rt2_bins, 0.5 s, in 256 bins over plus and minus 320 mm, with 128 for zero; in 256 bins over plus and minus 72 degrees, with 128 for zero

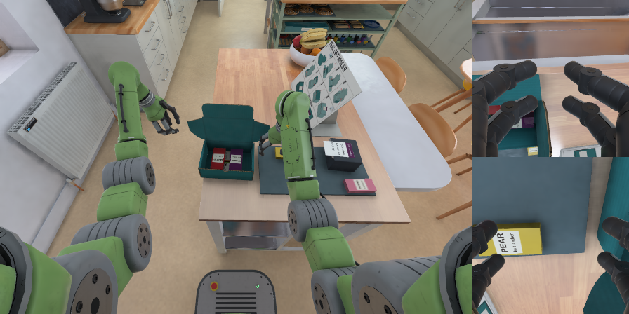R 573 -159 112, 12 0 -99, 5 100 0, 93, tips 18 -55 146, 18 54 146, -18 55 146, -18 -55 147. L 660 254 156, 13 -28 -95, 99 0 14, 23, tips 19 19 146, 18 -20 147, -18 -20 147, -18 20 147. Base. Head 0 55. Camera 107 1 734, 57 0 -82, 0 -100 0

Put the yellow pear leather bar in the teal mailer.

0 135 107 128 128 124 128 43 128 128 128 128 128 128 128 128 128 128 128 128 128 128 128 128 128 128 208 128 128 128 128 128 128 128 128 128 128 128 128 128 128 128 128 128
